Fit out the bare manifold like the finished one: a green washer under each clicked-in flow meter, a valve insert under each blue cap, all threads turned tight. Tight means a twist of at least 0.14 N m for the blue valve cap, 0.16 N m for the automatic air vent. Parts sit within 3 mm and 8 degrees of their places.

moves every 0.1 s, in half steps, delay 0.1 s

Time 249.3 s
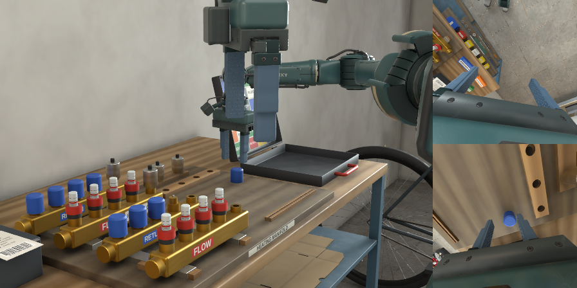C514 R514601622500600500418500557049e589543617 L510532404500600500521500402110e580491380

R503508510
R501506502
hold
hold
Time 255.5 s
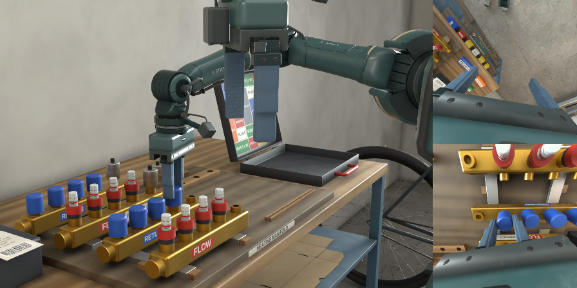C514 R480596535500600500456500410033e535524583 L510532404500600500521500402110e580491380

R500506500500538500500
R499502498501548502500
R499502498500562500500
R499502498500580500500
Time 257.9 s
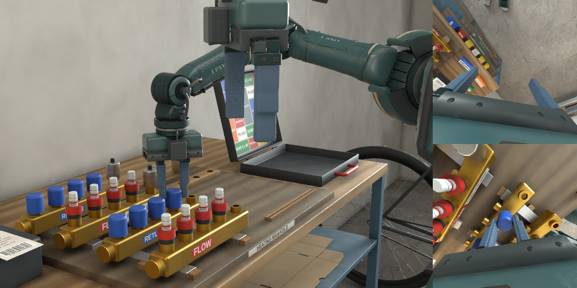C514 R480597535500600500599500516033e534519581 L511532404500600500521500402110e580491380

R499502498500598500500
R499502498500578500500
R499502498500554500500
R499502498501528502500
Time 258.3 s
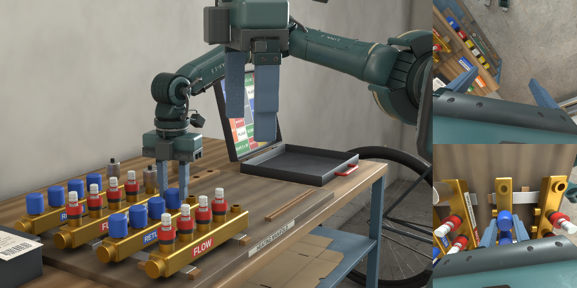C514 R480597535500600500589500454033e534518581 L511532404500600500521500402110e580491380

hold
R499502498500500500500
hold
hold
R500500500500500500500
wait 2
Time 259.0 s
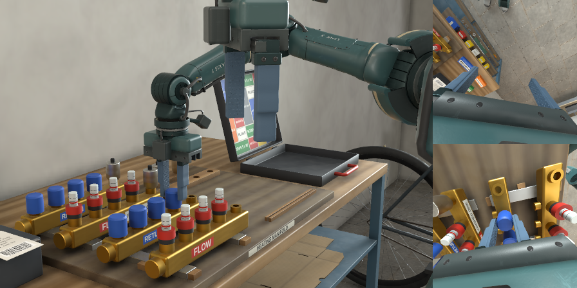C514 R480597535500600500585500447033e534518581 L510532404500600500521500402110e580491380

hold
R499502498500496500510
R499502498500490500508
R500502500500468500500
R500500500500440500500
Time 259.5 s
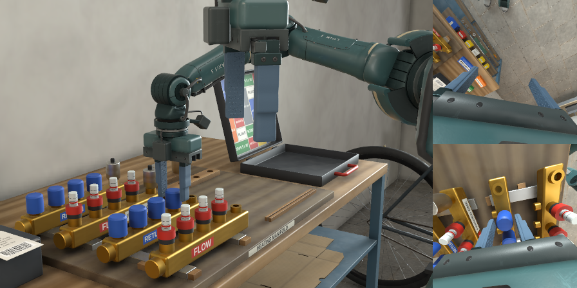C514 R480597535500600500590500457043e534518581 L510532404500600500521500402110e580491380

R500500500500416500500
R500500500500400500500
R501500502500392500500
R500500500500390500500e501502502
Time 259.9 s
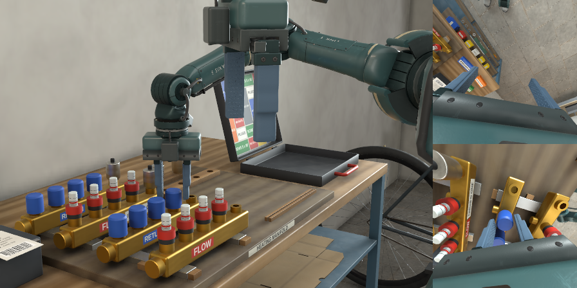C514 R480597535500600500599500516041e534521582 L510532404500600500521500402110e580491380

R500500500500390500500
R500500500500390500500
R500500500500392500500
R500500500500392500500
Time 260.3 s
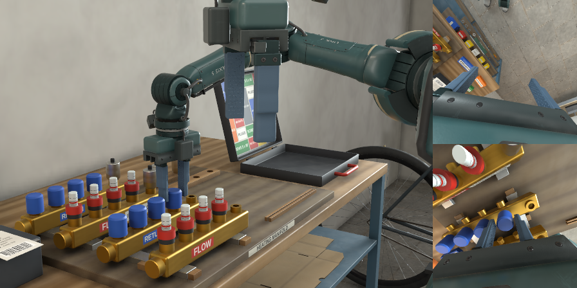C514 R480597535500600500546500589041e534522583 L510532404500600500521500402110e580491380

R500500500500394500500
R500500500500392500500e501500502
R500500500500392500500
R500500500500390500500
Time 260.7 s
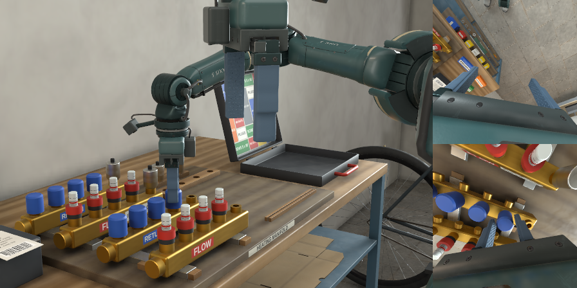C514 R480597535500600500477500597041e535523583 L510532404500600500521500402110e580491380

R500502500500390500500
R498500501500392500500
R500500500500394500500e500502500
R500500500500392500500
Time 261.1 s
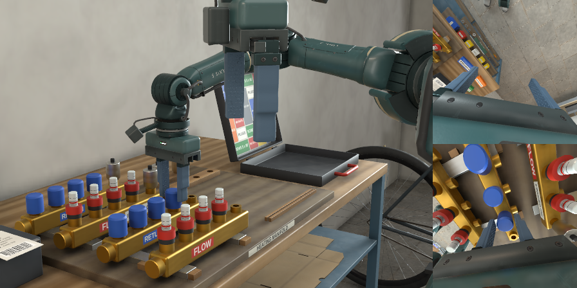C514 R480597535500600500413500550041e535525584 L510532404500600500521500402110e580491380

R500500500500392500500
R501502502500392500500
R500500500500390500500e501500502
R500500500502390499500
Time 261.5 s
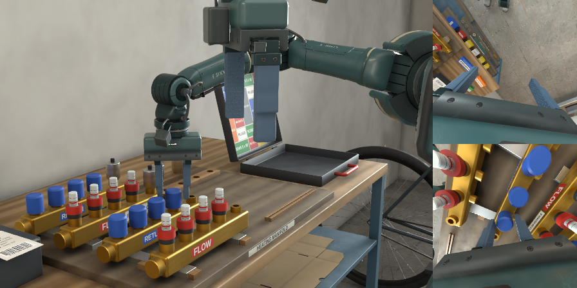C514 R480597535500600500408500461041e535526584 L510532404500600500521500402110e580491380

R500500500502390499500
R500500500500392500500
R500500500500392500500
R500500500500392500500e500500500
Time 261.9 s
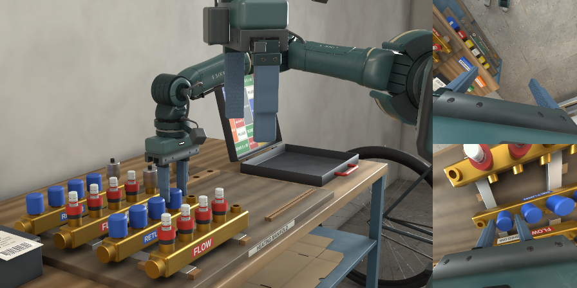C514 R480597535500600500457500410041e535527584 L510532404500600500521500402110e580491380

R500500500500392500500
R500500500500396500500
R500500500500416500500
R500500500502442499485
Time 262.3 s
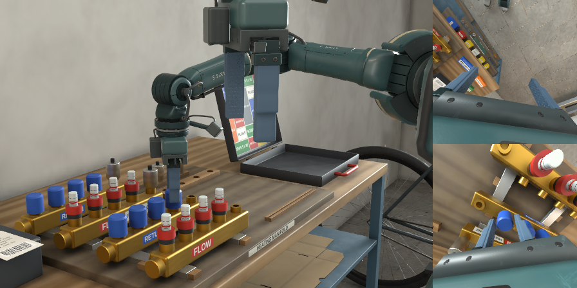C514 R480597535500600500539500408041e535528585 L510532404500600500521500402110e580491380

R500500500502468499500
R499500498500492500500
R500500500500526500500
R500500500498558501500e499494498
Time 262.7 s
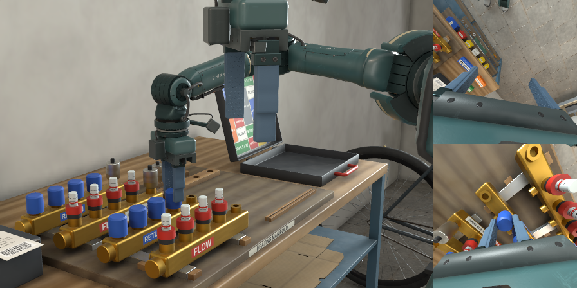C514 R480597535500600500544500410033e535528584 L510532404500600500521500402110e580491380

R500500500498586501492
R500500500500604500500
R500500500500608500500
R500500500498610501500e499494498
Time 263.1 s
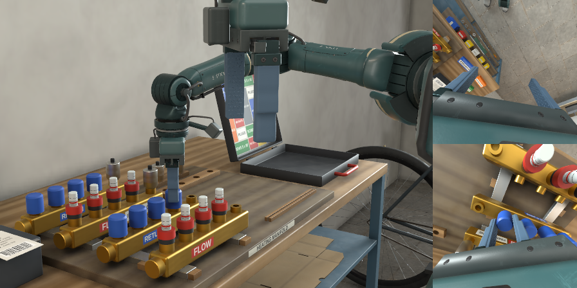C514 R480597535500600500484500401032e535527584 L510532404500600500521500402110e580491380

R500500500498608501500
R500500500500610500500
R500500500500610500500
R500500500499610503500e503488501
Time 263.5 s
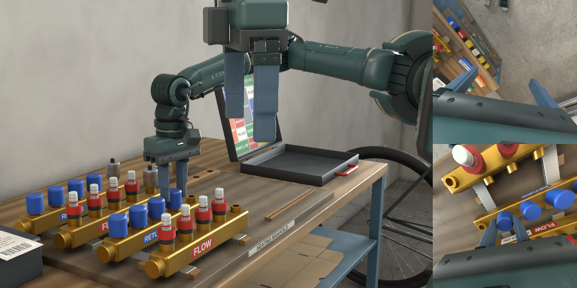C514 R480597535501600500411501454032e534527584 L510532404500600500521500402110e580491380

R500500500501610502500
R500500500501610502500
R500500500501610502500
R500500500501608502500
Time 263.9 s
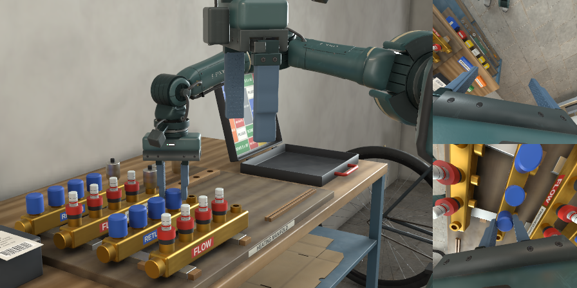C514 R480597535500600500403500524032e534525583 L510532404500600500521500402110e580491380

R500500500501610502500e503490501
R500500500501610502500
R500500500501612502500
R500500500501610502500
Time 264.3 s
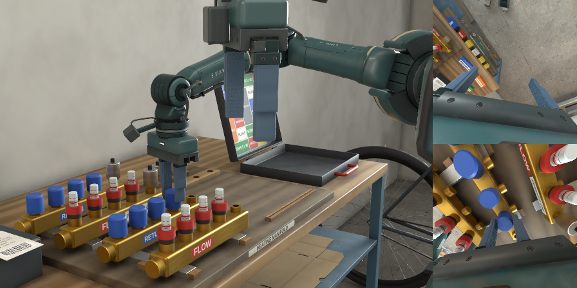C514 R480597535500600500452500588032e534524583 L510532404500600500521500402110e580491380

R500500500501610502500e501490497
R500500500501608502500
R500500500500610500500
R500500500500610500500
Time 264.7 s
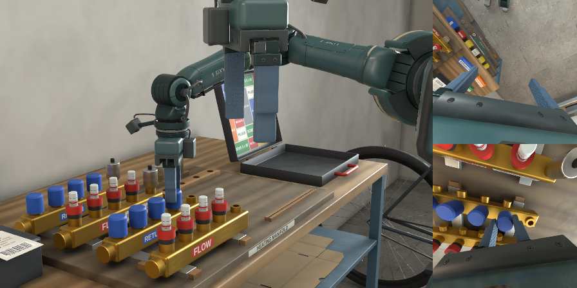C514 R480597535500600500532500595032e535522583 L510532403500600500521500402110e580491380

R500500500500610500500e499486494
R500500500500608500500
R500500500500608500500
R500500500500610500500
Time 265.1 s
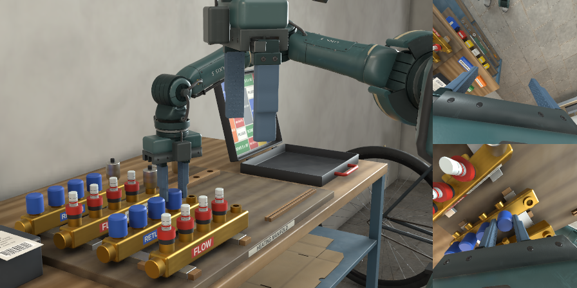C514 R480597535500600500595500530032e534520582 L510532404500600500521500402110e580491380

R500500500500610500500
R500500500500606500500
R500500500500586500500
R500500500500558500500e499490494
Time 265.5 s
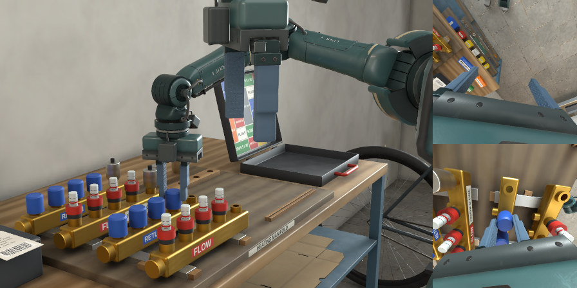C514 R480598535500600500590500457032e534519581 L510532404500600500521500402110e580491380

R500500500500530500500
R499500498500510500500
hold
hold
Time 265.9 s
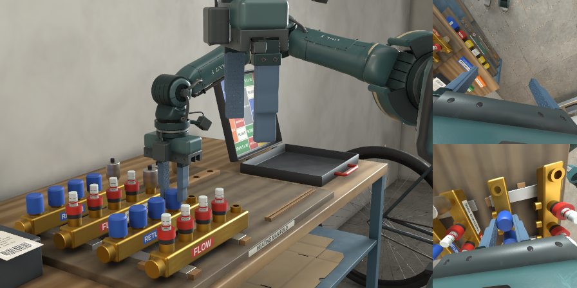C514 R480598535500600500583500445032e534518581 L510532404500600500521500402110e580491380

R500500500500496500510
R500500500500490500508
R500500500500468500500
R500500500500440500500
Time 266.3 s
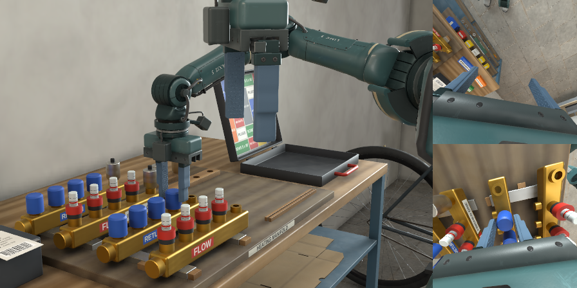C514 R480597535500600500589500455040e534519581 L510532403500600500521500402110e580491380

R500500500500416500500
R500500500500400500500
R500500500502394499500
R500500500502392499500e501502502
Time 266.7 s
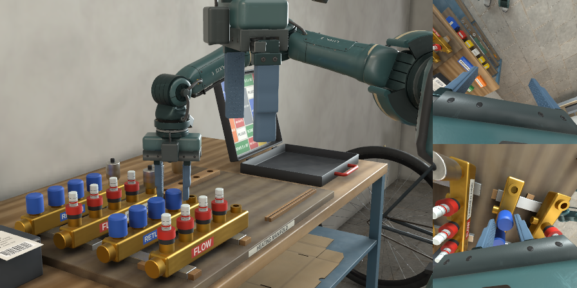C514 R480597535500600500597500524040e534521582 L510532404500600500521500402110e580491380

R500500500500390500500
R500500500500390500500
R501502502500392500500
R500500500500392500500
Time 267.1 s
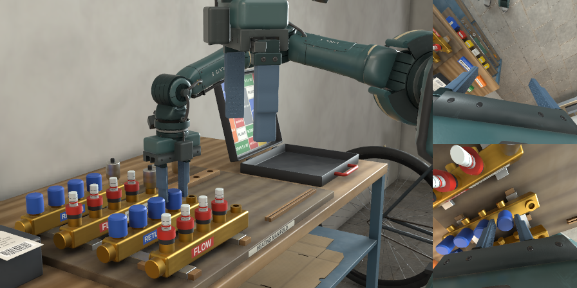C514 R480598535500600500548500588040e534522583 L510532404500600500521500402110e580491380

R500500500500392500500e500500500
R500500500500390500500
R499500498500390500500
R500500500502392499500
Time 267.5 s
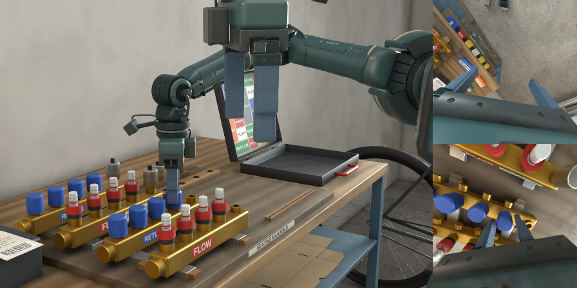C514 R480598535500600500468500595040e534523583 L510532403500600500521500402110e580491380

R500500500500390500500
R500500500500390500500
R500500500500392500500e501502502
R500500500500392500500
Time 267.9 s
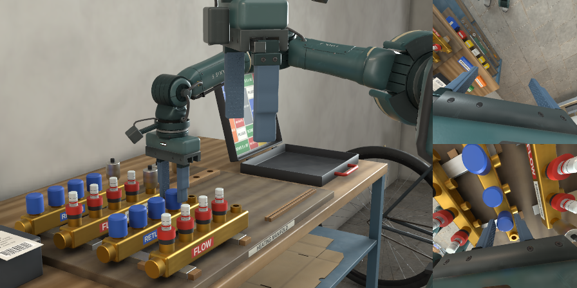C514 R480598535500600500414500550040e535525584 L510532404500600500521500402110e580491380

R500500500500390500500
R501500502502390499500
R500500500502392499500e499500498
R500500500500392500500
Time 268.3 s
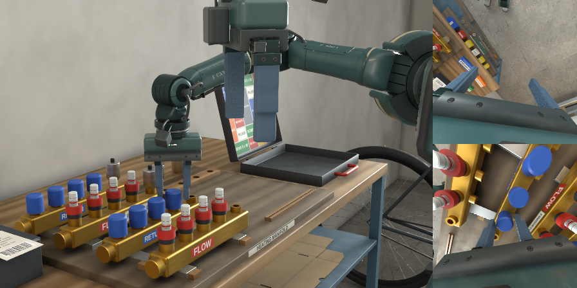C514 R480597535500600500404500471040e534526584 L510532404500600500521500402110e580491380

R500500500499392498500
R501502502499392498500
R500500500500392500500e500500500
R500500500500390500500
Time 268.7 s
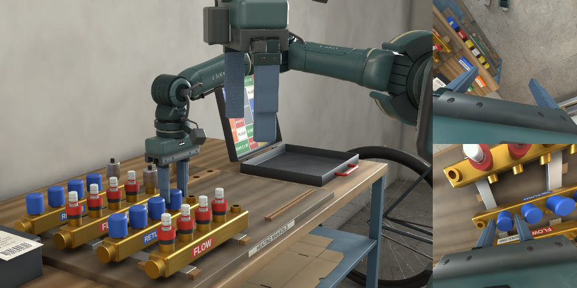C514 R480598535500600500465500406040e535527584 L510532404500600500521500402110e580491380

R499498498500390500500
R498500501500398500500
R500500500500416500500
R500502500500440500485
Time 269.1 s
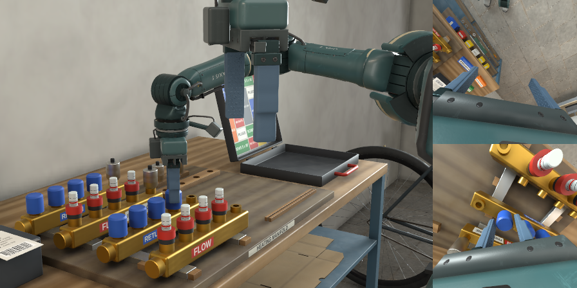C514 R480597535500600500533500406040e535528584 L510532404500600500521500402110e580491380

R500500500500468500500
R500500500500492500500
R500500500500526500500e498492497
R500500500500558500500
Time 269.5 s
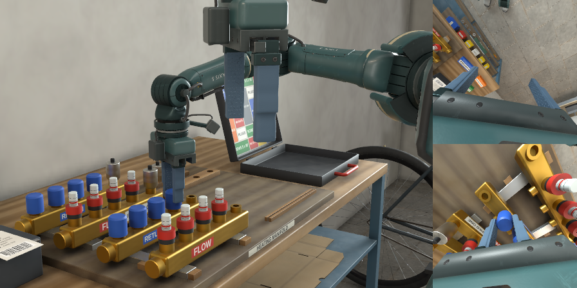C514 R480598535500600500549500413033e535528584 L510532404500600500521500402110e580491380

R500500500500586500492
R500500500500604500500
R500500500500608500500
R500500500500610500500e498492497
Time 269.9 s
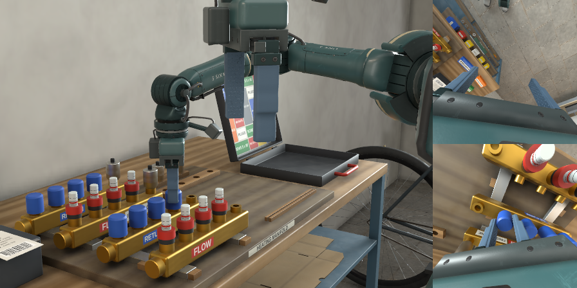C514 R480598535500600500484500401032e535528584 L510532404500600500521500402110e580491380

R500500500500610500500
R500500500500608500500
R500500500500610500500
R500500500500610500500e502490499
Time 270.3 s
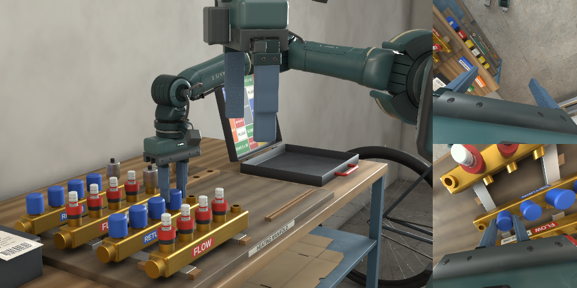C514 R480598535500600500416500445032e535527584 L510532404500600500521500402110e580491380

R500500500500608500500
R500500500500610500500
R500500500500610500500
R500500500500612500500
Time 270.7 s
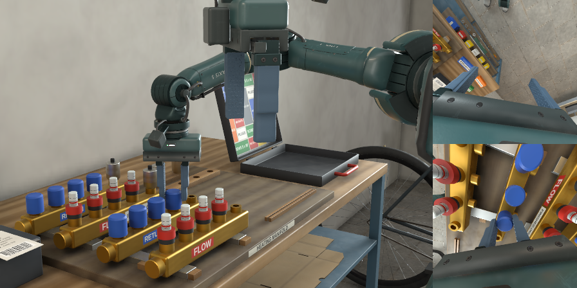C514 R480598535500600500403500524032e535525584 L510532404500600500521500402110e580491380

R500500500500608500500e501488497
R500500500500610500500
R500500500500610500500
R500500500500610500500
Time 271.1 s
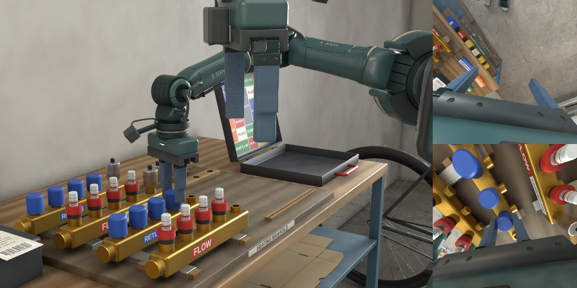C514 R480598535500600500452500588032e534524583 L510532404500600500521500402110e580491380

R500500500500610500500
R500500500500610500500e501488497
R500500500501610502500
R500500500500610500500
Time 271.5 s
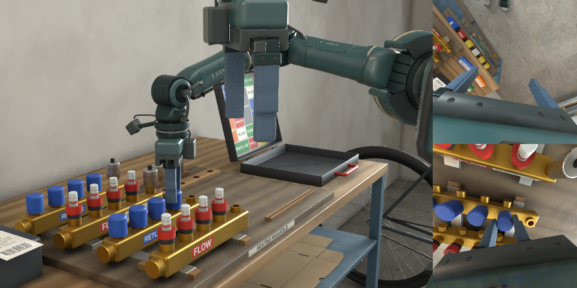C514 R480598535500600500542500591032e534522583 L510532404500600500521500402110e580491380

R500500500500610500500
R500500500500608500500
R500500500500610500500
R500500500500610500500e499488494
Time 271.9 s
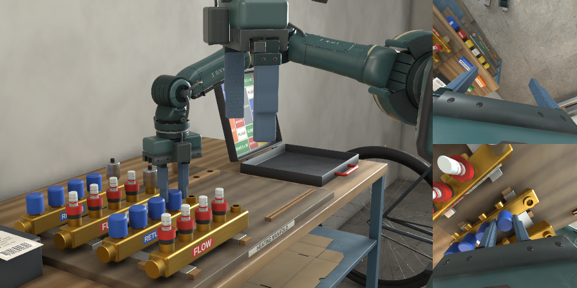C514 R480598535500600500595500530032e534521582 L510532404500600500521500402110e580491380

R500500500500608500500
R500500500500606500500
R500498500500584500500
R500498500500558500500
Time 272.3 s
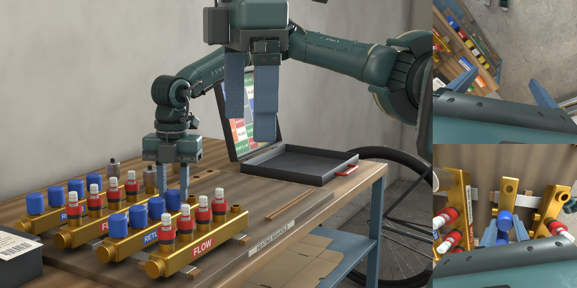C514 R480598535500600500593500463032e534519581 L510532404500600500521500402110e580491380

R500498500500530500500
R500498500500510500500
hold
hold
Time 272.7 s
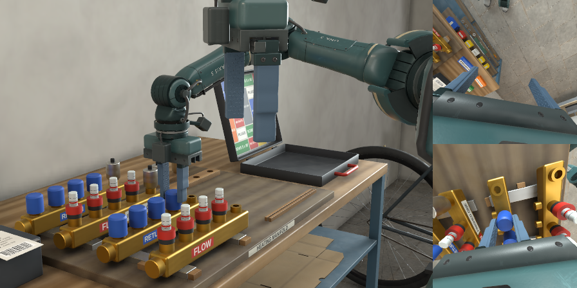C514 R480598535500600500584500445032e534519581 L510532404500600500521500402110e580491380

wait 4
R500496500501498502510
R500496500501492502508
R500498500500470500500
R500502500500444500500
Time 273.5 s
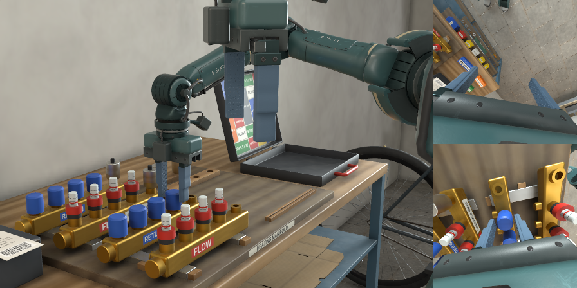C514 R480597535500600500591500460040e534519581 L510532404500600500521500402110e580491380

R501502502500420500500e501500502
R501500502502408499500
R500500500502400499500
R500502500500400500500
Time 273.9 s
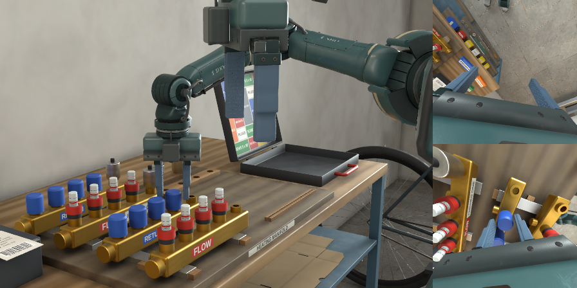C514 R480598535500600500596500528040e534520582 L510532404500600500521500402110e580491380

R500500500500400500500
R500500500500398500500
R500500500500400500500
R500500500500400500500e500500500
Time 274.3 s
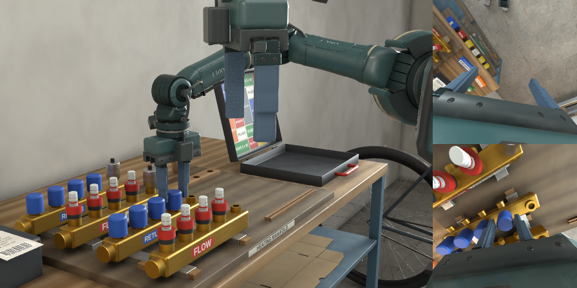C514 R480598535500600500551500586040e535523583 L510532404500600500521500402110e580491380

R500500500502400499500
R500500500502400499500
R500500500500400500500
R500500500500400500500
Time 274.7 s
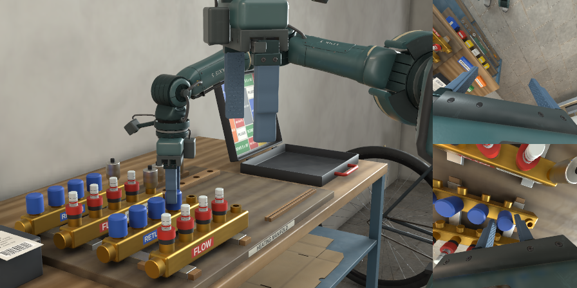C514 R480598535500600500487500599040e534523583 L510532403500600500521500402110e580491380

R500500500500398500500
R500500500500402500500e501500502
R500500500500424500500
R500500500500446500485
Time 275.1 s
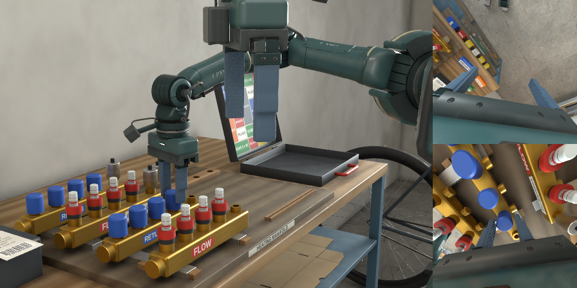C514 R480598535499600500427499568040e535524583 L510532404500600500521500402110e580491380

R500500500499470498500
R500500500500492500500
R500500500500524500500
R500500500500552500500
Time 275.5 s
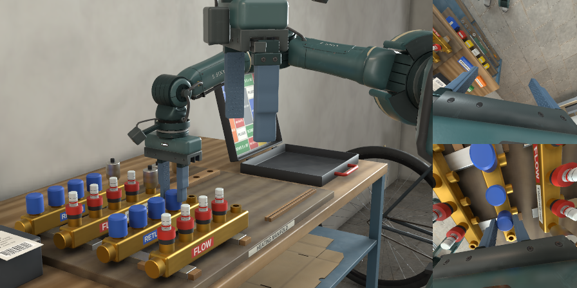C514 R480598535500600500426500568033e535525583 L510532404500600500521500402110e580491380

R500500500500574500492
R500500500500588500500
R500500500500594500500e500488496
R500500500500596500500
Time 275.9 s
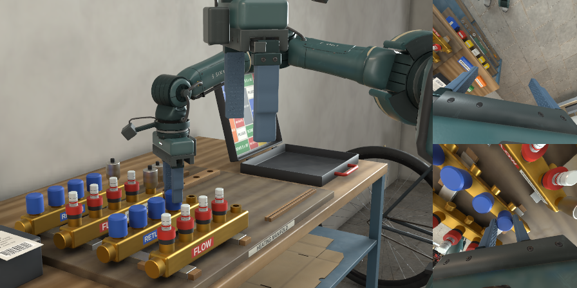C514 R480598535500600500474500597032e534523583 L510532404500600500521500402110e580491380

R500500500500596500500
R500500500500596500500
R500500500500598500500
R500500500500596500500
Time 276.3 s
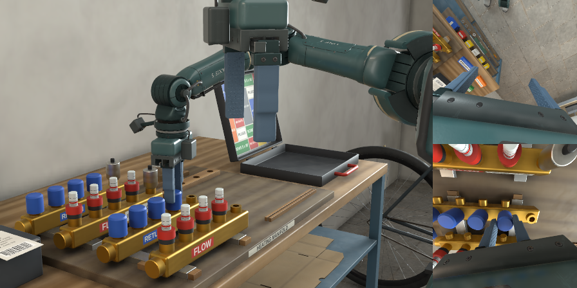C514 R480598535500600500546500589032e534523583 L510532404500600500521500402110e580491380

R500500500500594500500
R500500500500596500500e500488496
R500500500500596500500
R500500500501592502500
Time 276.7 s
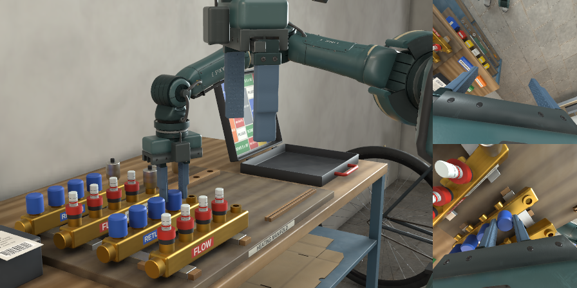C514 R480598535500600500593500537032e534521582 L510532404500600500521500402110e580491380

R500500500501574502500
R500500500500552500500
R500500500498530501500
hold
